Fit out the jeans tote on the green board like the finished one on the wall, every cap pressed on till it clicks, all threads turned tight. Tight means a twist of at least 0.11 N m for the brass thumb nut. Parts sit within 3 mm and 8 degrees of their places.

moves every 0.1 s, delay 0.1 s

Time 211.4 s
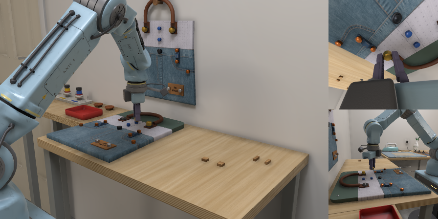C516 R476586519501600500468500595019e463497448

R478500545501468500500
R479500543501470500500
R483502535500476500500
R488505524500483500500
R494505513500491500500
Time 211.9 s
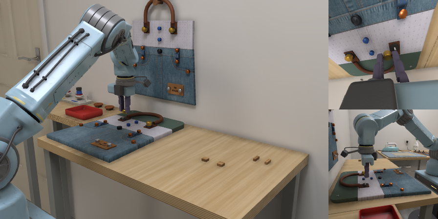C516 R465586543501600500422500562019e460510466

R498502505
R500500501500499500500
hold
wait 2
R500503500
R500506500
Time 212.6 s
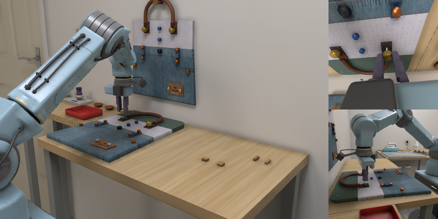C516 R463587547500600500417500555019e459513469

R500508500
R500508500
R500507500
R500506500
R500505500
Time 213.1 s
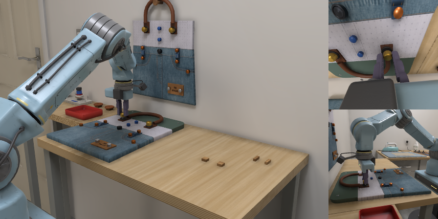C516 R463591547500600500417500555019e459514469

hold
hold
R500502500500514500500
R499501499500530500500
R498501498500540500500
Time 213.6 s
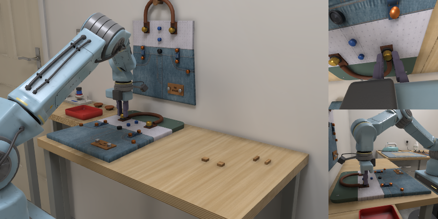C516 R463591546500600500426500567019e459514469

R497501498500546500500
R497501499500549500500
R497501500500551500500e491495502
R497501500500551499500
R497501501500552499500
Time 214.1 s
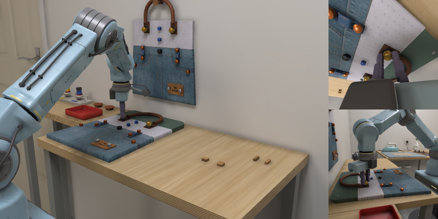C516 R461591546500600500506500600019e454511470

R497501502500552500500
R497501502500552500500
R498501503500553500500
R499501503499553500500
R499501503499553500500
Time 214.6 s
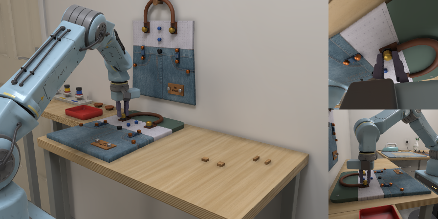C516 R459591547500600501587499549019e447508472

R500501504500554500500
R501501504500556500500
R502501504499557500500
R502501503499556500500e490503507
R503501503500557500500
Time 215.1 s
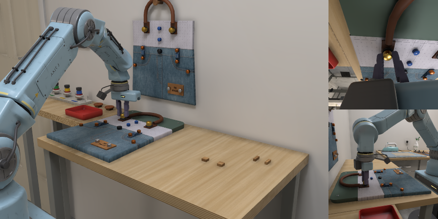C516 R459591549501600500586499449019e439508476

R504501502500556500500
R504501501500556500500
R504501500500556501500
R504501499500556501500
R504501499500556500500
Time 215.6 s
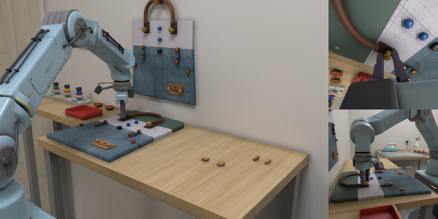C516 R462591550501600500496500400019e433510480

R504501498500556500500
R503501497500556500500
R503501496500556500500
R502501496500557500500
R501501496500557500500
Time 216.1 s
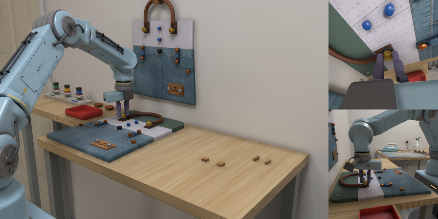C516 R463591549501600500410501456019e425511482

R500501496500555500500
R500501496500556500500
R499500496500554500500
R499500497500546500500
R499500498500534500500
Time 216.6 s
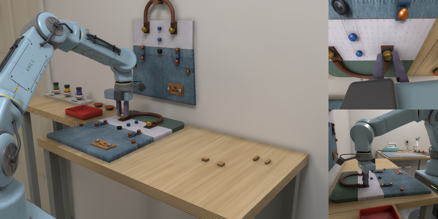C516 R463591547501600500416501555019e416513485

R500500499500519500500
hold
hold
R501500500500499500510
R501500500500499500507
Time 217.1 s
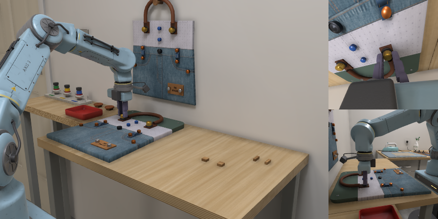C516 R463591546501600500432500573019e412515486

hold
hold
R500500500500497500500
R502500500500484500500
R503500501500470500500
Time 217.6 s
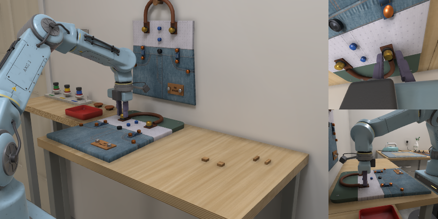C516 R463591546501600500428501569026e413515486

R504500503500457500500
R502500505500448500500
R501500506500446500500
R500500506500445500500
R499500506500444500500
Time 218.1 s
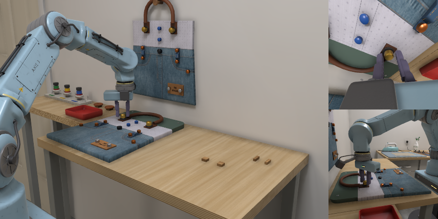C516 R464591548501600500401501487026e421512484

R497500505500445500500
R496500504500446500500
R496500503500445500500
R495500503500445500500
R494500502500444500500
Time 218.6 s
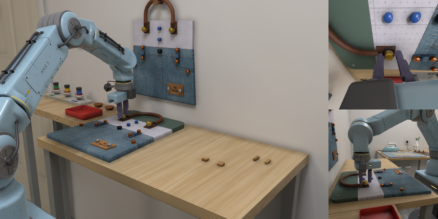C516 R463591551501600500463501407026e429511482

R494500500500445500500
R494500498499445500500
R495500497499445500500
R495500497500445500500
R496500496500445500500
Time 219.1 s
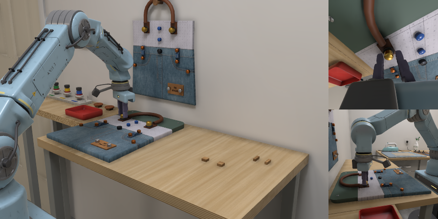C516 R460591550501600500562500422026e435509479

R496500495500444500500
R498500495500444500500e517498490
R500500494500445500500
R501500494500444500500
R501499495500445500500
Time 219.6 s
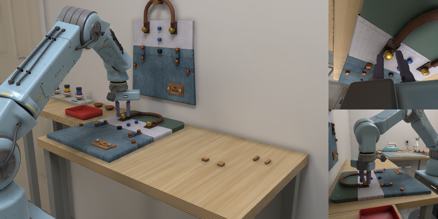C516 R459592547501600500599499516026e443508474

R503500495500446500500
R504501495500447500500
R505500496500448501500
R505500498500447501500
R505501499500448500500
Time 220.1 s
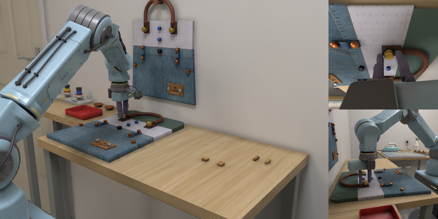C516 R460591545500600500538500593026e451509470

R505500500500449500500
R505500501500449500500
R506500502500450500500
R503500503500454500500
R502500503500460500500
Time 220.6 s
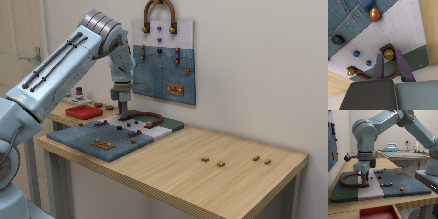C516 R463592545501600500446501584026e457512469

R500500503500473501474
R500500502500488501500
hold
R500500500
hold
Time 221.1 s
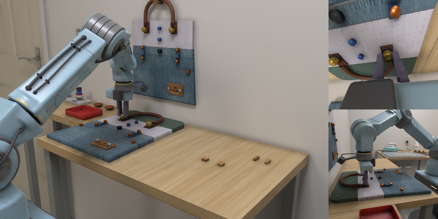C516 R463592546500600500421500561019e459514469

hold
R500500499500508500500
R499500499500521500500
R498500498500534500500
R497500498500544500500
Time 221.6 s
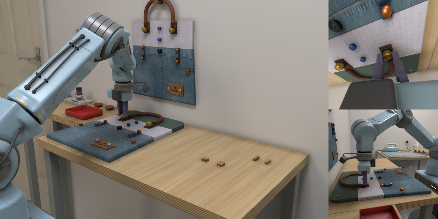C516 R463592546500600500436500577019e459514469

R497500498500549500500e493494501
R496500499500551500500
R496500500500551500500
R496500501500552499500
R496500501500552499500
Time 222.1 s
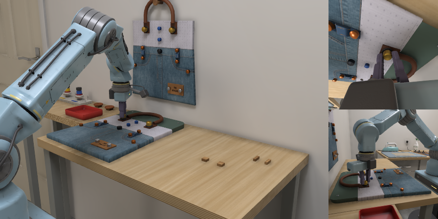C516 R461592546500600500525500597019e454510470

R497500502500553500500
R497500503500554500500
R498500503499554500500
R499500504499555500500
R500500504500556500500
